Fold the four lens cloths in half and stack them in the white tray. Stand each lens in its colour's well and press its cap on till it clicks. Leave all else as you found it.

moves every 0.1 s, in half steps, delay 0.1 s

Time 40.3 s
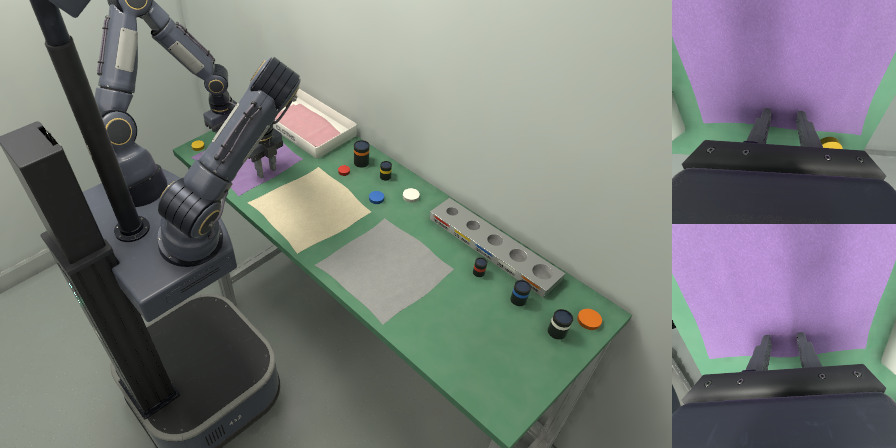C547 R439794580500600500573500568036e459683526 L405794616500600501427500432037e360671610

R499504499500500500503 L499502499
R500504497500500500494 L499502499500500500493
R499504496500500500490 L500504497
R499504496500500500490
hold
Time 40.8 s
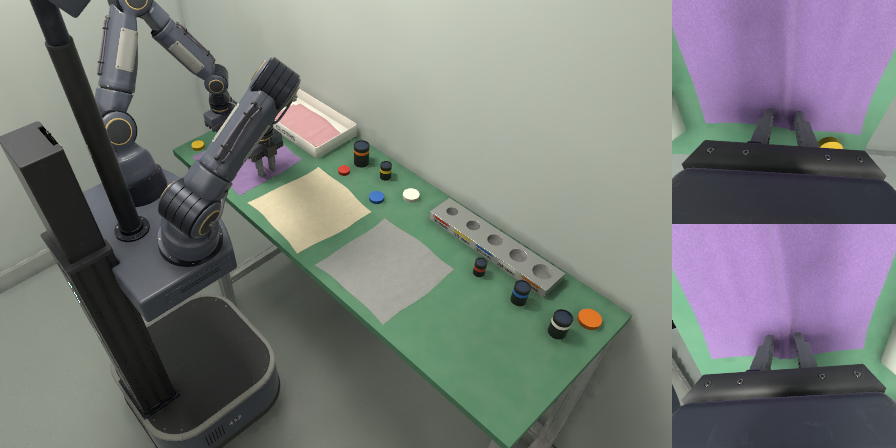C547 R439794580500600500573500568029e459683525 L405794616500600501427500432030e360671610

R499504499500500500494 L500502497500500500492
hold
L499504499
hold
hold
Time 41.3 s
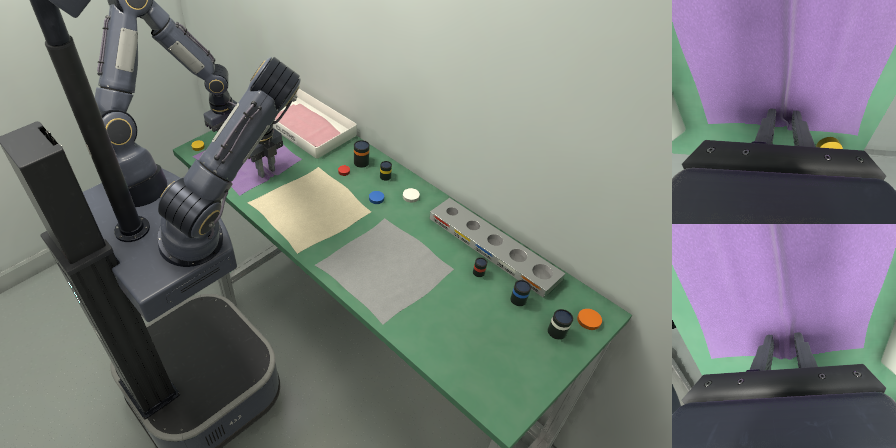C547 R438794580500600500573500568024e459683526 L405794616500600501427500432023e361671610

hold
R500504497500500500490 L499502499500500500493
R500504497500500500490
R500504497500500500503 L499504499
L499504499500500500504
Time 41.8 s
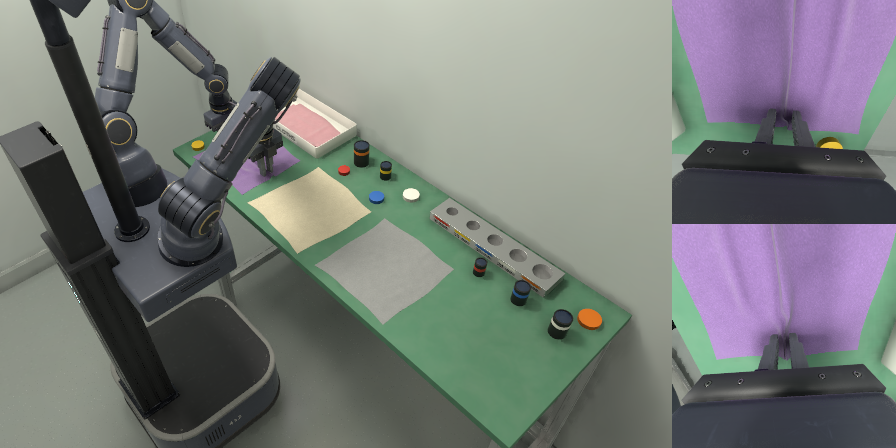C547 R438794580500600500573500568015e459683525 L405794616500600501427500432017e360671610

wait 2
R500504497500500500491 L499502499500500500493
R500504497500500500491
R500504497500500500491 L499504499
hold
R500504497499500499496
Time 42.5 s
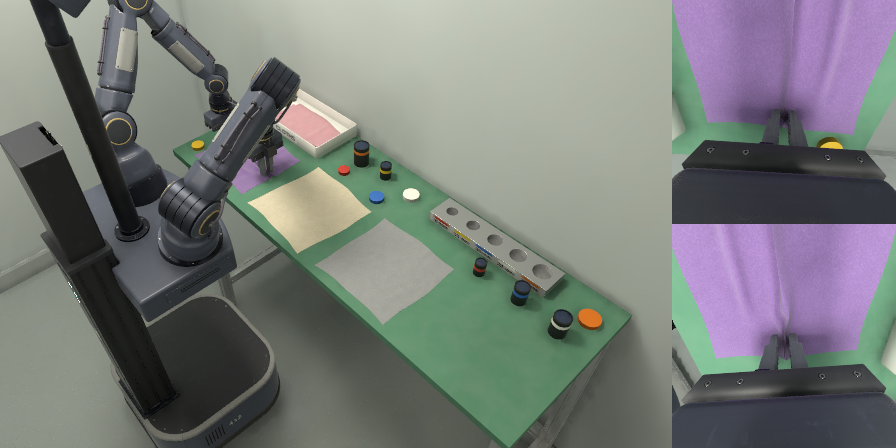C547 R439794580500600500573500568008e459683525 L405794616500600500427500432010e360671610

R500504497499500499503
R499504496500500500495 L499504499500500500495
R499506496500500500495 L499504499500500500495
R499504496500500500495 L497502497
R500504497
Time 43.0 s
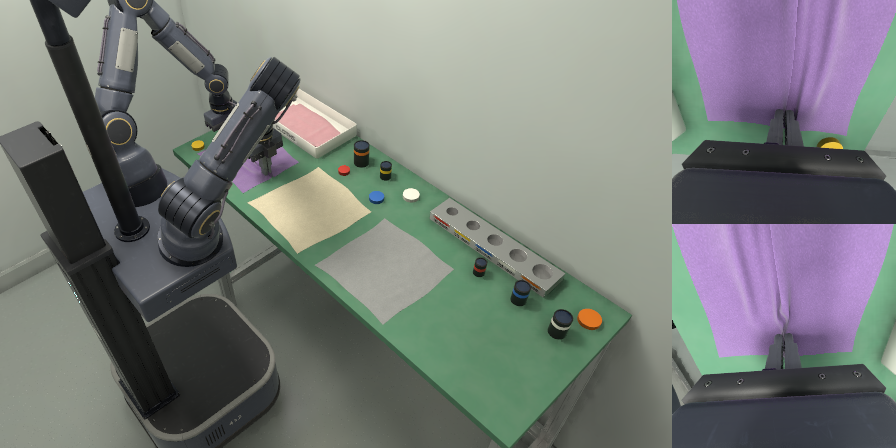C547 R438794580500600500573500568003e459683526 L405794617500600500427500432003e360671610

L497504497
hold
hold
hold
hold
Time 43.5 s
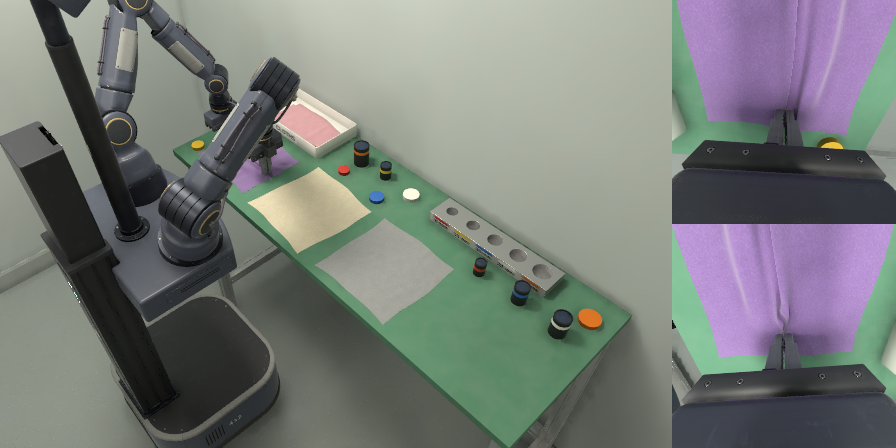C547 R438794580500600500573500568003e459683526 L405794617500600501427500432003e360671610

hold
hold
R500506497
hold
R500504497
hold
hold
hold
hold
hold
hold
hold
hold
hold
hold
hold
hold
hold
hold
hold
hold
hold
hold
hold
hold
R500506497
hold
R500504497
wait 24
L497502497
R500500497 L497498497
R500494497 L497492497
R500482497 L499480499
R500470497 L499470499
R500462497 L499462499
R499456499 L499456499
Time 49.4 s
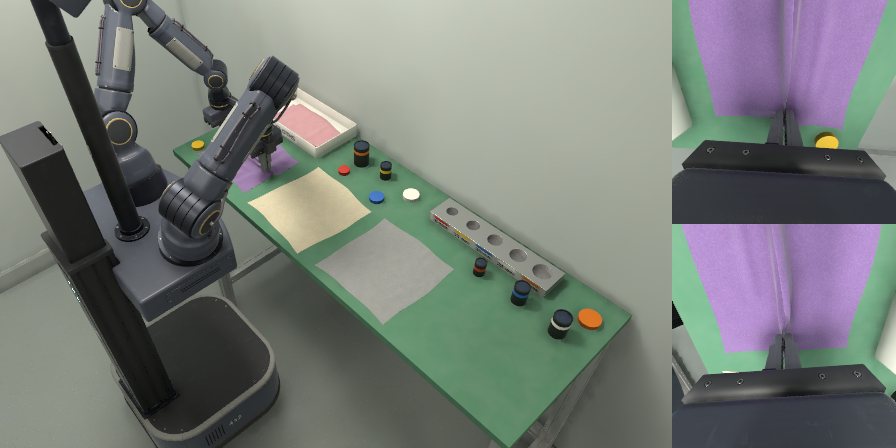C547 R439790580500600500573500568003e459681524 L405789616500600500427500432002e358669608

R499450499 L499450499
R500452497 L499452499
R500452497 L499452499
R501452499 L501450499497502500500
R503452500 L501452499
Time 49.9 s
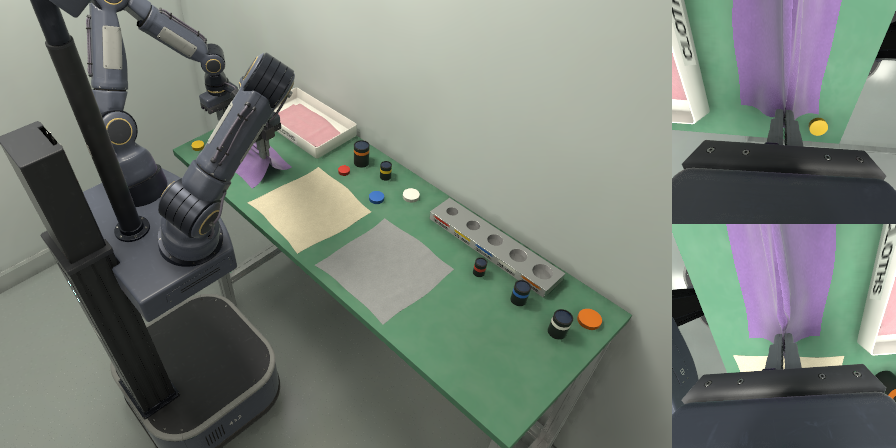C547 R439777580500600500573500568003e457676517 L405776616500600500427500432002e350665603

R504452502500500497500 L503452500501500499500
R505452503 L505452503
R507452505501500499500 L507452505
R508452506501500499500 L508452506501500499500
R511452506503500497500 L510452508503500497500
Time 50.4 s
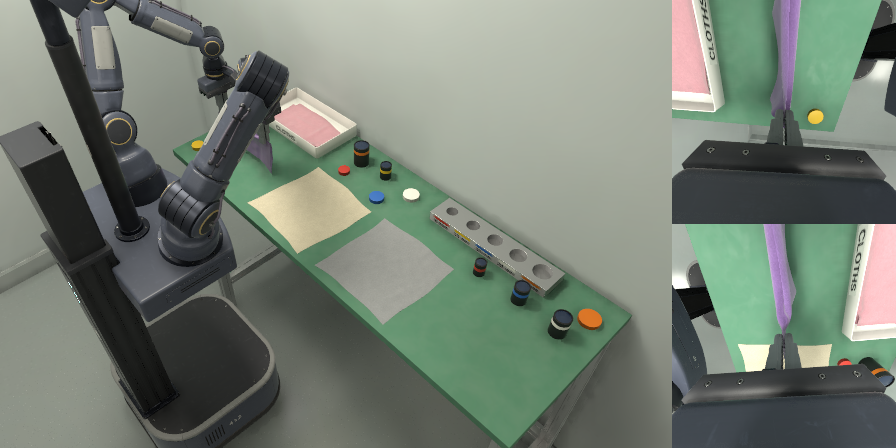C547 R441763581501600501573498568003e455671511 L406763618501600500427501432002e343661598

R511452506503500497500 L510454508503500497500
R511454506503500497500 L511456506503500497500
R508462506 L508462506
R507468505500498497500 L505468503501498499500
R505478503 L504476502
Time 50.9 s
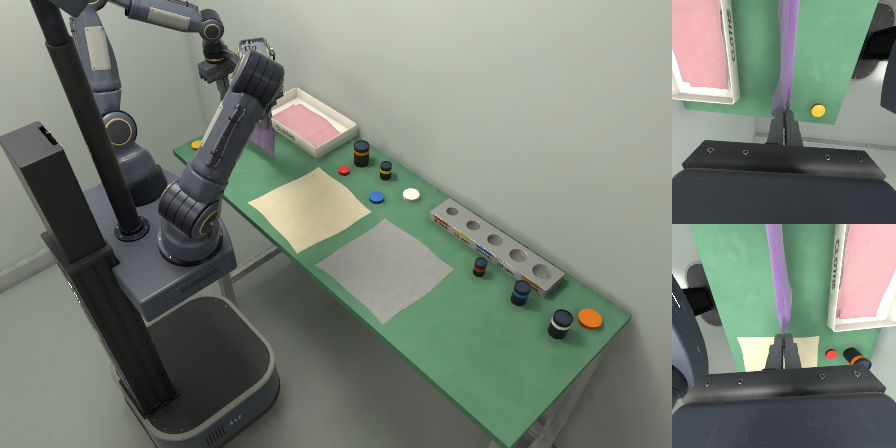C547 R443753583503600503573496568003e453669508 L409752620503600502427504432002e340660595

R503486500501500499500 L503484500
R500492500
L500496500
hold
hold
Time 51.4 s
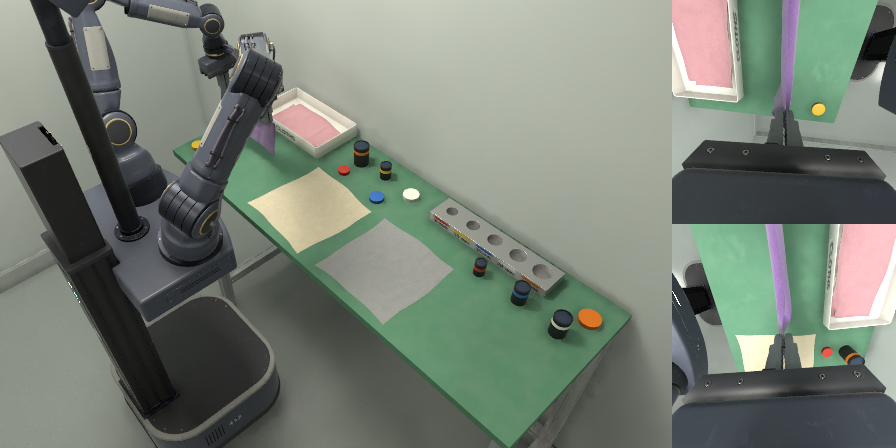C547 R444750584504600504573495568003e453668508 L410750620503600503427504431002e340660594

hold
R500498497
hold
hold
hold
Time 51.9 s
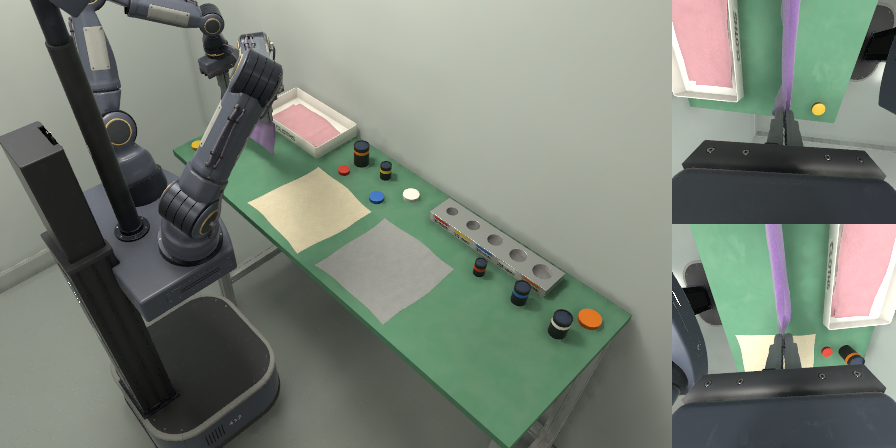C547 R444750584504600504573495568003e453668508 L409750620503600503427504431002e340660594

hold
hold
hold
hold
hold
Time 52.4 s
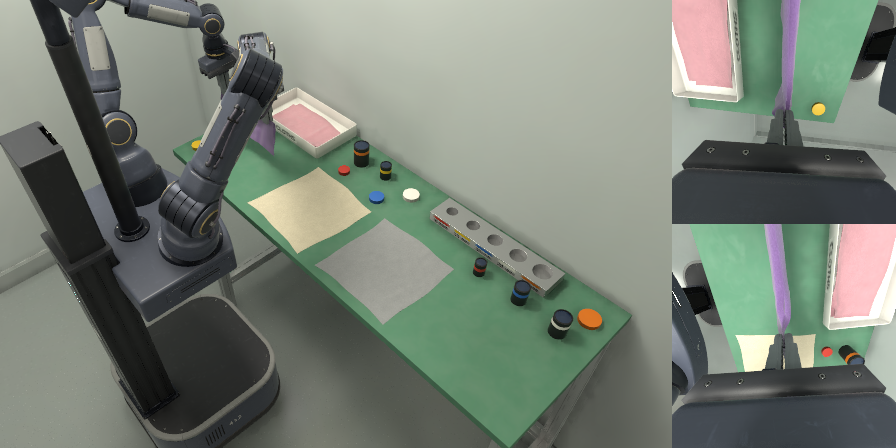C547 R444750584504600504573495568003e453668508 L409750620503600503427504431002e340660594

hold
hold
R504498502501500499500 L504498502501500499500
R510498508 L508498506503500497500
R516498512503500497500 L515498514504500496500
R520496517505500493500 L522496518506500495500
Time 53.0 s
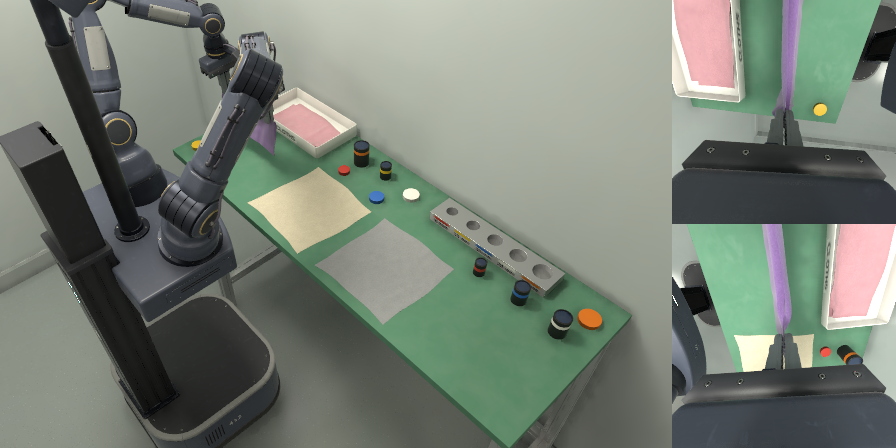C547 R445750585505600504573494568003e453669508 L411750621505600504427506432002e341660595

R528494526506500492500 L527496524507500493500
R532494530509500492500 L532494530509500492500
R542494535510500491500 L541494536510500491500
R545492538509500489500 L546492539512500489500
R546492539509500489500 L546492539512500489500
